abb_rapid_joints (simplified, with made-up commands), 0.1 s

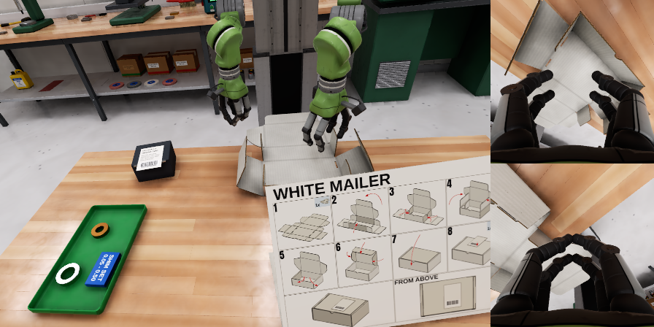R joints 0 -56 79 74 137 124 -92, 334 -197 137, -6 0 -100, -65 -76 4, 0, tips 18 -5 147, 18 7 147, -18 6 147, -18 -6 147. L joints -18 4 42 59 128 140 -86, 501 53 156, -7 0 -100, 63 -78 -5, 58, tips 19 37 147, 18 -37 146, -18 -37 147, -18 38 147. Torso joints 837. Base. Camera 1128 -104 601, -77 -8 -63, -2 99 -10
T_ROB_R: MoveAbsJ [-0.2,-56.0,79.0,73.6,136.6,124.2,-92.2], v10, fine, tool0;
T_ROB_R: g_MoveTo 0.0;
T_ROB_R: Set_thumb [18.4,-5.4,146.7];
T_ROB_R: Set_index [18.4,7.2,146.7];
T_ROB_R: Set_middle [-18.4,6.1,147.2];
T_ROB_R: Set_ring [-18.4,-6.1,147.1];
T_ROB_L: MoveAbsJ [-18.3,4.1,41.5,59.2,127.5,139.7,-85.9], v10, fine, tool0;
T_ROB_L: g_MoveTo 58.4;
T_ROB_L: Set_thumb [18.8,37.1,146.7];
T_ROB_L: Set_index [18.4,-37.3,146.4];
T_ROB_L: Set_middle [-18.4,-37.5,146.8];
T_ROB_L: Set_ring [-18.4,38.1,146.7];
Set_torso [837.2];
Set_base [0.0,0.0,0.0];

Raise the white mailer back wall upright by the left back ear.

T_ROB_R: MoveAbsJ [-1.4,-58.1,76.2,78.1,137.4,125.0,-100.4], v200, fine, tool0;
T_ROB_R: Set_thumb [18.4,-0.7,145.2];
T_ROB_R: Set_index [18.4,1.8,145.2];
T_ROB_R: Set_middle [-18.4,-0.4,144.7];
T_ROB_R: Set_ring [-18.4,0.4,144.5];
T_ROB_L: MoveAbsJ [-21.3,7.7,40.7,53.4,132.2,134.1,-88.4], v300, fine, tool0;
T_ROB_L: g_MoveTo 58.7;
T_ROB_L: Set_thumb [18.8,37.3,146.7];
T_ROB_L: Set_index [18.4,-37.7,146.5];
T_ROB_L: Set_middle [-18.4,-38.2,146.6];
T_ROB_L: Set_ring [-18.4,37.9,146.8];
Set_torso [835.3];
Set_base [0.1,0.0,0.0];
